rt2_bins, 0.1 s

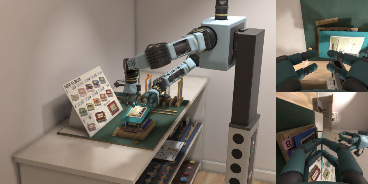R 372 183 946, -14 95 -26, -3 26 97, 0, tips 19 -6 130, 19 5 130, -19 5 130, -19 -6 130. L 380 331 989, 0 0 -100, 15 -99 0, 21, tips 19 19 109, 19 -18 108, -19 -18 109, -19 19 109. Base. Camera -546 1863 1669, 48 -82 -32, -87 -50 0

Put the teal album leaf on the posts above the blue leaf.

0 128 128 127 127 128 128 254 128 128 128 128 128 128 128 128 128 128 128 128 128 128 128 128 128 128 208 128 128 128 128 128 128 128 128 128 128 128 128 128 128 128
